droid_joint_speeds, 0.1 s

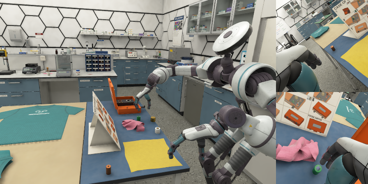R joints 95 71 -75 126 58 -71 70, 625 -280 913, -14 17 -98, 97 -16 -17, 62, tips 21 17 153, 30 99 155, 6 99 155. L joints 16 61 23 129 58 -68 18, 590 442 970, 18 -3 -98, -97 14 -18, 119, tips 22 14 152, 30 -130 154, 6 -130 154. Torso joints 425. Base. Camera 931 1057 1445, -18 -94 -28, -98 18 3

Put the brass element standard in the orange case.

[-0.01, 0.03, 0.03, -0.18, 0.61, 0.26, -0.91, 0.48, 0.000, 0.000, 0.000, 0.000, 0.000, 0.000, 0.000, 0.000, 0.000, 0.00, 0.00, -0.01, -0.01, 0.00, 0.00, 0.00, 0.00, 0.000, 0.000, 0.000, 0.000, 0.000, 0.000, 0.000, 0.000, 0.000, 0.000, 0.000, 0.000, 0.00]
